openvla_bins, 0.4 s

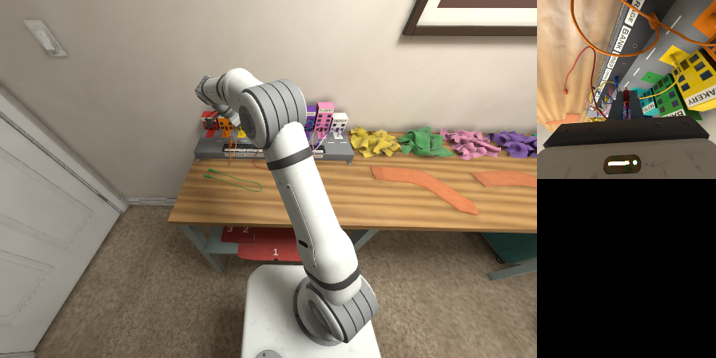R -83 -209 758, 48 33 82, -48 -68 55, 10. Base. Camera 578, 0 -65 -76

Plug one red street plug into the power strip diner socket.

127 144 147 126 129 127 0 128 128 128
